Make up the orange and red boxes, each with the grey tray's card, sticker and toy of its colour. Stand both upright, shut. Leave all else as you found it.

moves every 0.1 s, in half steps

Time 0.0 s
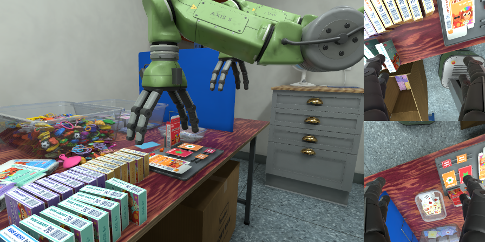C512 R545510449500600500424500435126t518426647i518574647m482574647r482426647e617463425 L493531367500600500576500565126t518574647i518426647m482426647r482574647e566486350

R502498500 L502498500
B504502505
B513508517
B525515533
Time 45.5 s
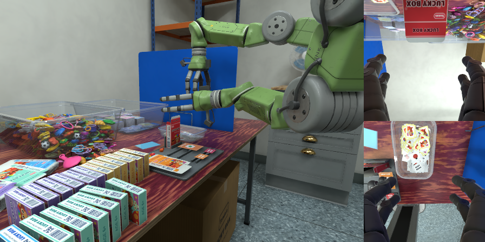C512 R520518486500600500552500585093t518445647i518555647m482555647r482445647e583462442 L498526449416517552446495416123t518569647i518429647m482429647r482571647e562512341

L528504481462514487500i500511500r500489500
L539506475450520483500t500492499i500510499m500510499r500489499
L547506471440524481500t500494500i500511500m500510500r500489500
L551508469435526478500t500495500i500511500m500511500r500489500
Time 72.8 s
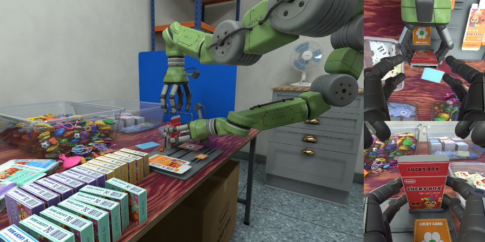C512 R496554450418526551552500585059t518462646i518537646m482537646r482463646e619510421 L498531449502600499448501415069t518543647i518458647m482457647r482543647e535482384

Ri500496500m500496500
hold
hold
L502510498t500498500i500503500m500503500r500497500
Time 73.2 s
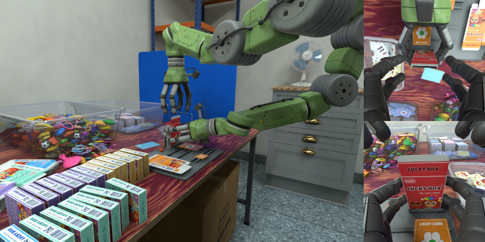C512 R496554450418526551552500585059t518462647i518537647m482537647r482462647e619510421 L498531449502600499448501415069t518543647i518458647m482457647r482543647e535482384

L502522496500502502500t500493499i500510499m500510499r500490499
L502536496t500497500i500504500m500504500r500496500
L502542496t500501500i500498500m500498500r500502500
L502534498
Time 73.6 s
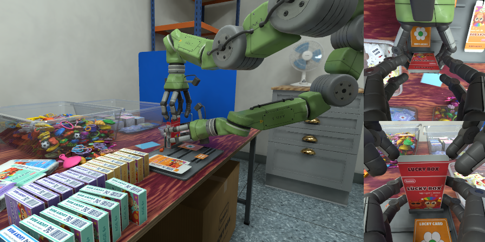C512 R496554450418526551552500585059t518462647i518537647m482537647r482462647e619510421 L498538448501600499447500415061t518539647i518462647m482462646r482538646e536486383

L502522498
Lm500499500
L502502498
hold
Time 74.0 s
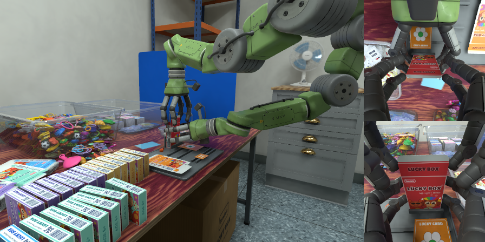C512 R496554450418526551552500585059t518462647i518537647m482537647r482462647e619510421 L498541448501600499447500415067t518541647i518459647m482459646r482541646e536487382

hold
Lt500494500i500506500m500506500r500494500
Lt500489500i500511500m500511500r500489500
Lt500488500i500512500m500512500r500488500
Lt500488500i500512500m500512500r500488500
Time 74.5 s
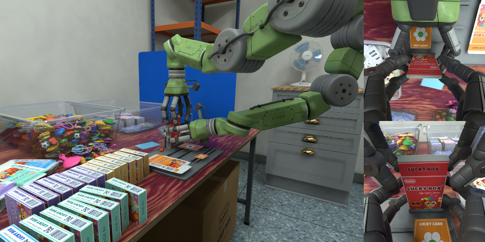C512 R496554450418526551552500585059t518462647i518537647m482537647r482462647e619510421 L498541448501600499447500415049t518532647i518467647m482467647r482533647e536487382

hold
Lt500496499i500507499m500506499r500494499
Lt500493498i500510497m500510497r500490497
Lt500492498i500511497m500511497r500489497
